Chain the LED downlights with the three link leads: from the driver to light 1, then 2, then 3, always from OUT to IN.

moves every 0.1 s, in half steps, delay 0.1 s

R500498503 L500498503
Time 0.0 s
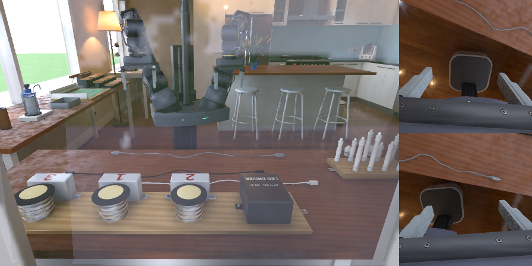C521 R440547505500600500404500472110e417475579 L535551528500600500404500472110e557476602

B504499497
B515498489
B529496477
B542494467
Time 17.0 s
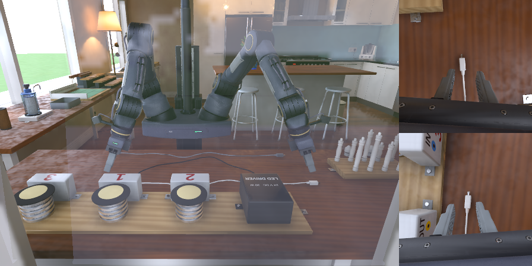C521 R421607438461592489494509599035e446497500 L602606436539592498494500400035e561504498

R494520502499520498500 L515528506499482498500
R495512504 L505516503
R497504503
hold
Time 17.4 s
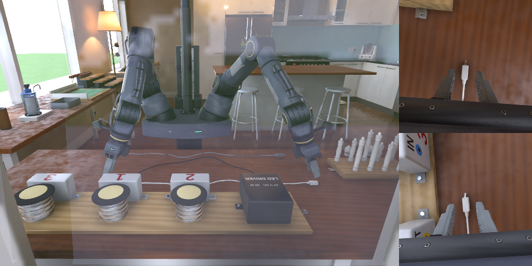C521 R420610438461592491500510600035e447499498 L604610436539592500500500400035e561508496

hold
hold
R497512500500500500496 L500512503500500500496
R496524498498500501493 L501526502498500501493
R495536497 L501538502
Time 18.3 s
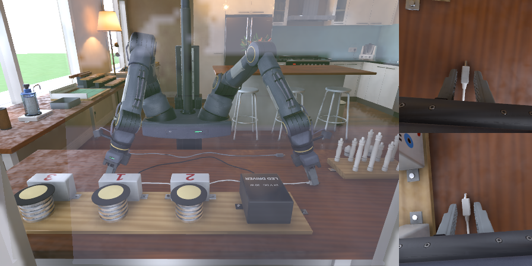C521 R420619437461591491500510599028e449505493 L604619436539592500500500400028e561513492

hold
hold
R498498501500500500472 L498498501500502500472
hold
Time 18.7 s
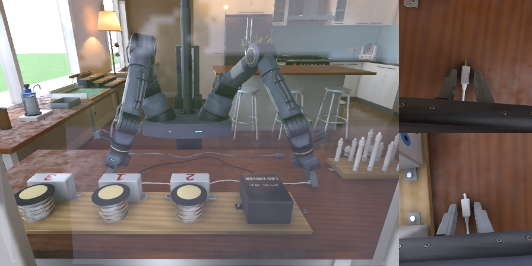C521 R420619437461591491500510599028e449506493 L604620436539592500500500400028e561513492

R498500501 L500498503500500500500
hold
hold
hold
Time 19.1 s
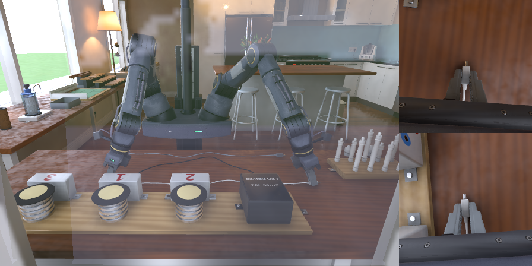C521 R420619436461591491500510599012e449506493 L604620436539592500500500400012e561513492

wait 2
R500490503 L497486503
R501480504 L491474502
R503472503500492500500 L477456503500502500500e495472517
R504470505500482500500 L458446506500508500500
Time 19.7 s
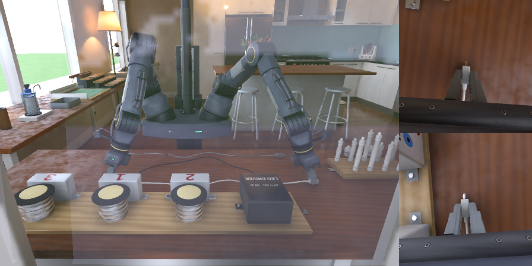C521 R420617437461591490499510599012e449503495 L603616436539592500500500400012e561510494

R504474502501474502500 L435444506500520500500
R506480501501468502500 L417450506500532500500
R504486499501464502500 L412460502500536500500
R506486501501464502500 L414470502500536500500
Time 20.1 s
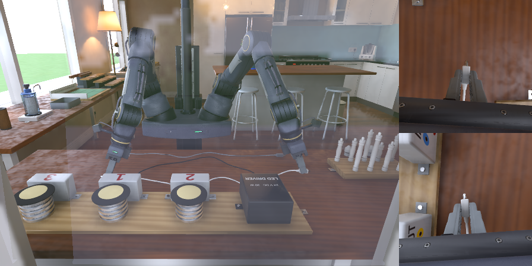C521 R421612437462591483479509597012e447498498 L589606437538592493483500401012e555499500

R507486499503464500500e476484512 L416478504500538500500
R507488499503464500500e474486509 L421482505500538500500
R506488498501464502500e475486510 L420484503500538500500
R509488498501464502500 L422486502501538502500
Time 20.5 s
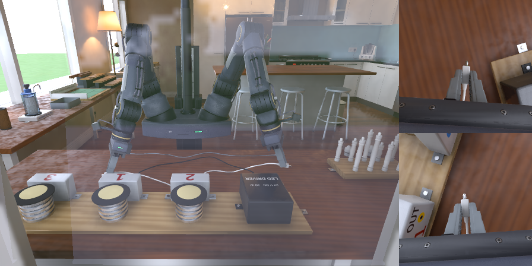C521 R423609436467591476454507589012e442495501 L572601438535592483457500410012e550493505

R508488501501464502500 L423490503501540502500
R508488501501464502500 L426492504500538500500
R510490500501464502500 L424492502500538500500
R510490497501464502500 L423494500500538500500
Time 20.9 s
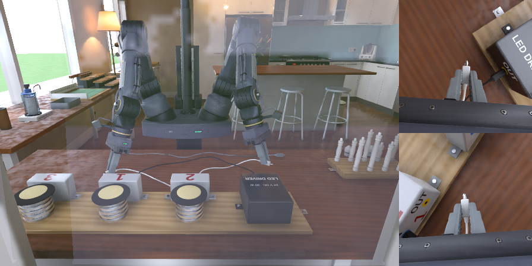C521 R425607436473591468433506574012e438492504 L556600438529592474434500425012e547490508

R512492498503464503500 L423496500500538500500
R512492498501464502500 L424496502500538500500
R513494497501464502500 L424498502500538500500e494500499
R513494494501464502500 L422498502498538501500e495502497
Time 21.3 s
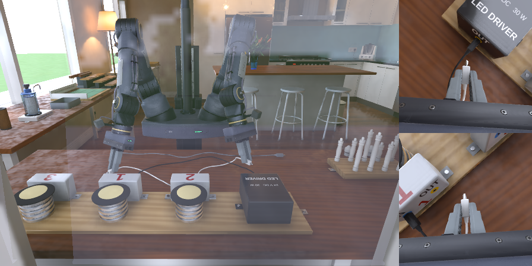C521 R427606435481591464416504553012e432491505 L540599438521592467416500447012e544488509

R513496494501466502500 L420502500498536501500e489504493
R513498494501466502500 L416504498500536500500
R512500493501464502500 L412508497500538500500
R511504491503462500500 L410510493500540500500
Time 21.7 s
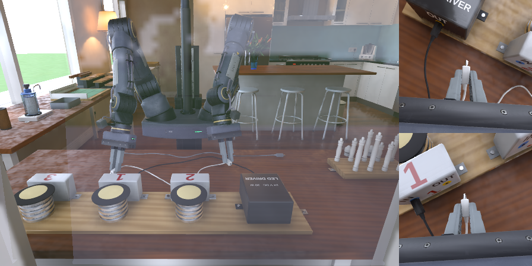C521 R430605433489591461405502530012e425491505 L523600437512592463404500471012e541490507

R510506490503464500500 L411520485501538502500
R507508489501468502500 L419530476501534502500
R507508492501474502500 L445534470498524501500
R503506495500484500500 L476528473498512501500
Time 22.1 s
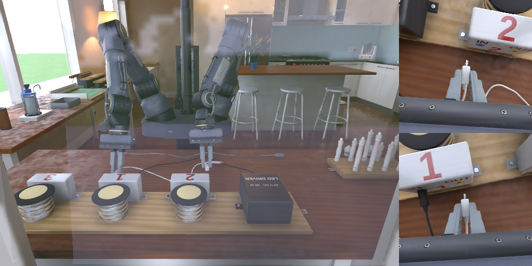C521 R431607431498592461400501506012e416495504 L505605433501592462400500497012e536496500

R503502497500492500500 L495516484
R503500500
hold
hold
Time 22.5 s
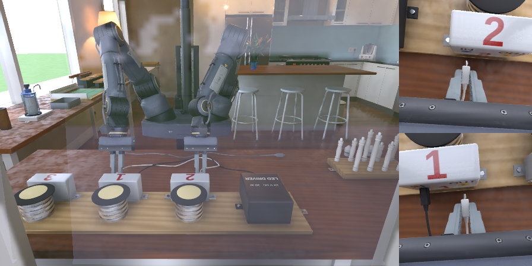C521 R432608430500592461400501500012e415496503 L503608430500592461400500500012e536498498

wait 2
L503498503
R501500502
hold
R501498502
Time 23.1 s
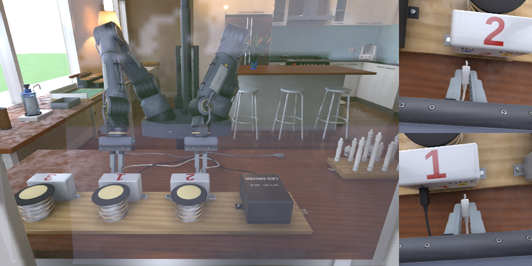C521 R432608430500592461400501500012e415496503 L504608430500592461400500500012e536498498

hold
hold
R502498493 L502500493499500498500
R501498486501500502500 L503502485
R502498483 L502502483
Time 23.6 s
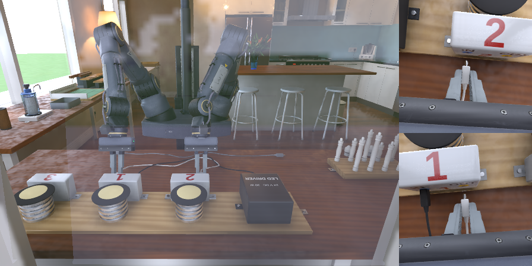C521 R432608428500592461400500500012e415497502 L504608428500592461400500500012e536499497

R502498483 L500500484
R500498484 L500498487
R501498486 L501498489
R500498484 L502500490
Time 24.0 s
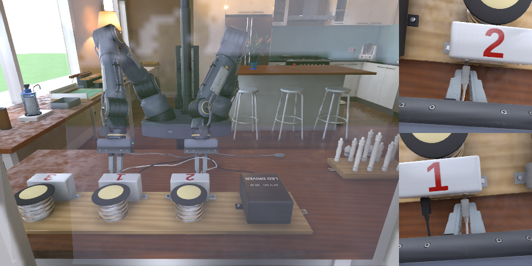C521 R432608425500592462400500500012e414498501 L504608426500592461400500500012e536501496

R501498482 L503500487
R501498476 L502500483
R501500473 L502500480
R501500476 L502500477
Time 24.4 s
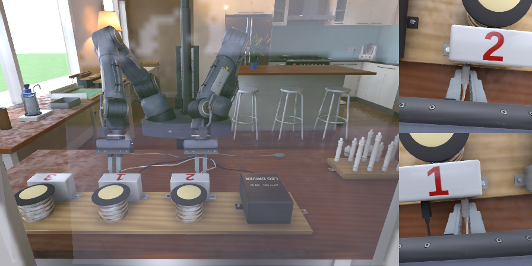C521 R432608424500593463400500500012e414500499 L504608424500592462400500500012e537503495

R500498484 L502500477
R501498494
R501498504
L504500492
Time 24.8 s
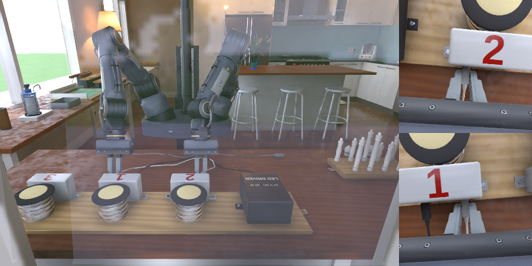C521 R432608424500592462400500500012e414500500 L504608424500593463400501500012e537503494

L504500502
R501498504 L503500503
hold
hold
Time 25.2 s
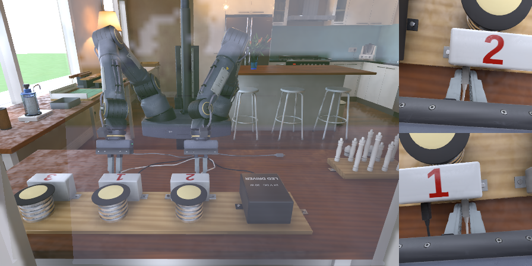C521 R432608424500592461400500500012e414499500 L504608424500592461400500500012e536502495

hold
hold
R501498504
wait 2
R502498506500500500520 L503500503500500500520
L501500502
R501498504
hold
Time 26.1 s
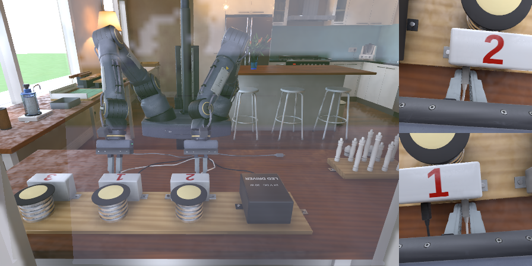C521 R432608424500592461400500500014e414499500 L504608424500592461400500500017e536502495

hold
hold
R501498502
hold
L501498502
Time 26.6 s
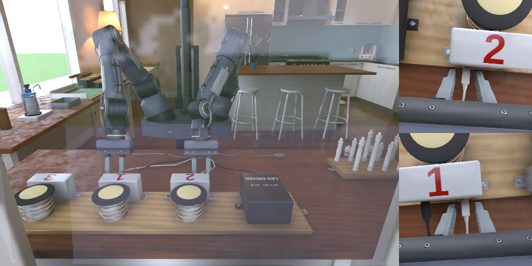C521 R432608424500592461400500500032e414499500 L504609424500592461400500500032e536502495

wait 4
R500498500
hold
hold
hold
R500482513 L505478509
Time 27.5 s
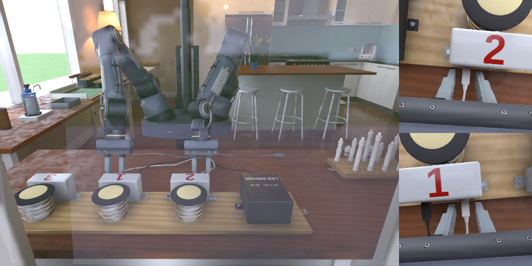C521 R432608424500592461400500500032e414499500 L504609424500592461400500500032e537502495

R497464525498502501500 L514458520500498500500
R489452547498514501500 L536442541500488500500
R482456564500526500500 L559440557500474500500e528444554
R480468570500534500500e518456547 L574448563500466500500e527446558
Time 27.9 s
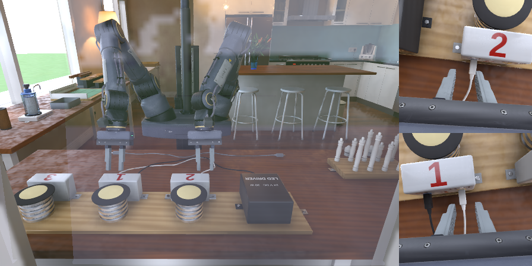C521 R430600432496592461400500509032e416490508 L511599431504592461400500491032e541493503

R479478569500538500500e524462542 L579462565500462500500e521454558
R479488566500540500500 L576476562500460500500e516464551
R478490564500542500503 L578482561500458500503
R478494562501540502500 L572486557500460500500
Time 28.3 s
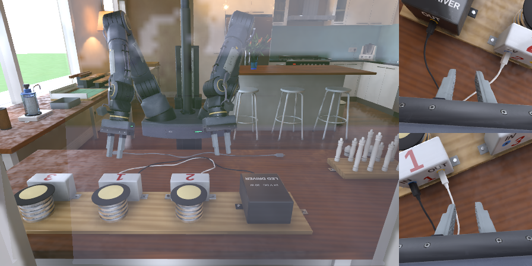C521 R425597446486592463407500537032e422483517 L527592443514592463407500464032e545484515

R478496562501540502500 L572490557502460499500
R479498560500540500500 L572492557502460499500
R481498559500540500500 L571494556500460500500
R481500556500538500500 L568498555500460500500
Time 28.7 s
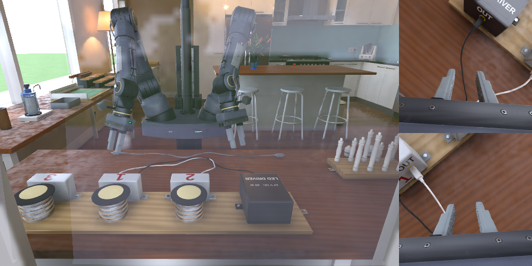C521 R421596458476592469421500562035e427479522 L542591455524592469421500439035e548480523

R481502559500540500500 L568500555500460500500
R480504558500540500500 L567502554500462500500
R481506559500540500500 L568504555500460500500
R481508559500538500500 L568508555502460499500
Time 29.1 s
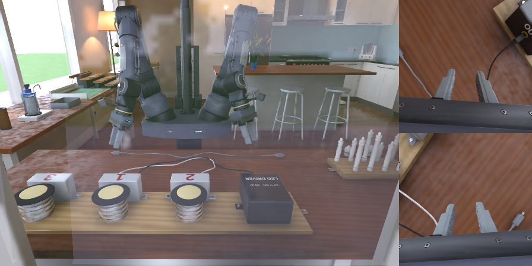C521 R417597470468592477442500582035e430477526 L556591466531592477442499418035e551478529

R481508559500538500500 L570510554502460499500
R479510560500540500500 L572512557500460500500
R482512561500540500500 L573514559499460498500
R480516565501540502500e507500497 L576522562500460500500
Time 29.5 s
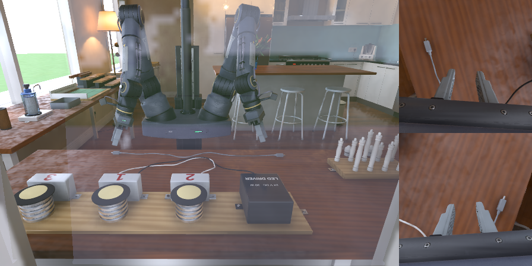C521 R413600484463592488471501596035e433477527 L573595479537592489471500404035e553477532

R480520565501538502500 L576530562500462500500
R479526566500540500500 L577542564500464500500
R482532564500536500500 L569552557500470500500
R485536551500528500500 L550556542502480499500
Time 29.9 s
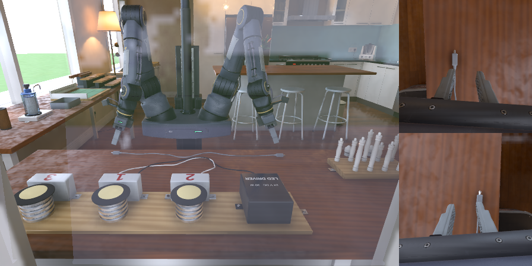C521 R409605495461592498495500600035e436478524 L587603490538592497493500400035e556479528

R490534532500518500500 L526548523
R494520515 L509528508
hold
L500498503
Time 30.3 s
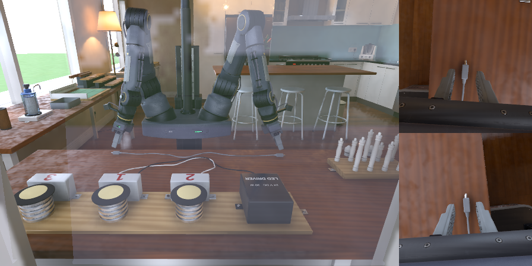C521 R408610500460592501503500600035e440481519 L591610493539592499497500400035e555483520

hold
L498498501
hold
R498500501
R497500500 L497498500
hold
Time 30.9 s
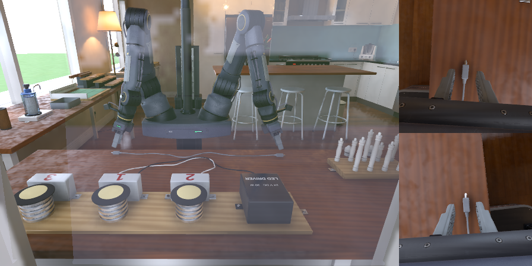C521 R408610500461592501503500600035e440481519 L590609493539592499497500400035e555483520

hold
hold
R500508503500500500497 L503508503498500501497
R498518504 L504518502498500501493e503512482
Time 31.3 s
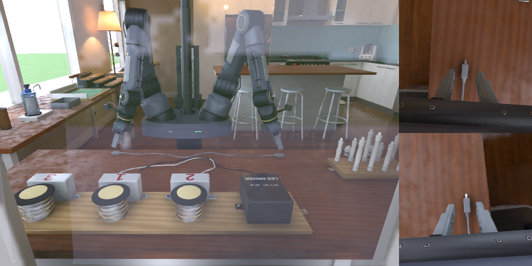C521 R407611499461592501503500600035e441481518 L591611493539592498497500400035e555483520

R498528504500502500500 L506530501
R498536504 L506536501500502500500
R497534503 L503534503
R498526501500500497496 L500526503
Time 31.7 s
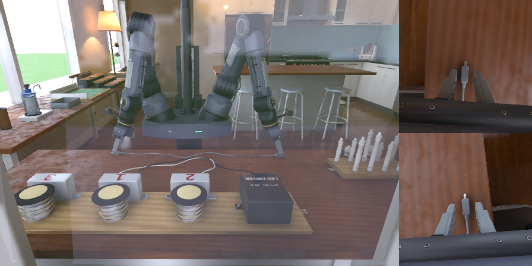C521 R407617500460592502504500600032e447488510 L592617493539592498496500400028e553488511

R500516503 L500516503
R500510503 L498508501
hold
hold
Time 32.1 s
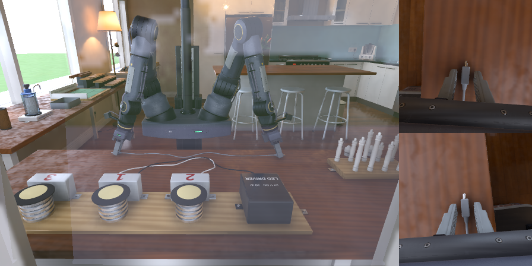C521 R407620500462592502504500600028e449490507 L592620493539592498496500400028e550491508

hold
R498500501498500501472 L500498503500500500472
hold
hold
L498500501
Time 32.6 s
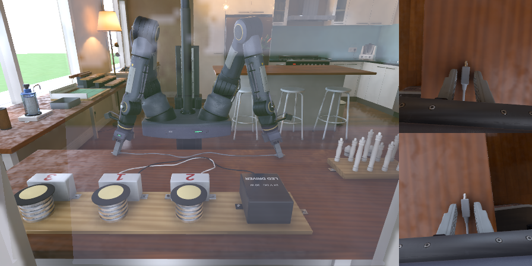C521 R407620500461592501504500600028e450491507 L592619493539592498496500400020e551490508

hold
hold
hold
hold
R500488500 L497490500
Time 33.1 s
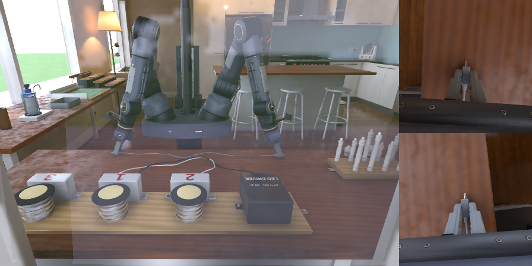C521 R407620500461592501504500600012e450491507 L592619493539592498496500400012e550491508

R497474497500498500500 L489478496
R495456484500488500500 L469462487499508498500
R490446469500476500500 L444456476499518498500
R488448456500466500500 L421456463500528500500
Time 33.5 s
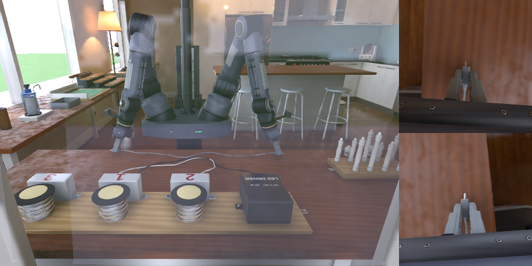C521 R406613497461592499498500600012e441483516 L587614491539592496492500400012e550485515

R484456446500462500500e436474542 L405460453500534500500e486476534
R485468443500460500500 L401468451500538500500
R485474440500460500500 L402474448500540500500
R486482444500460500500 L407480452500540500500
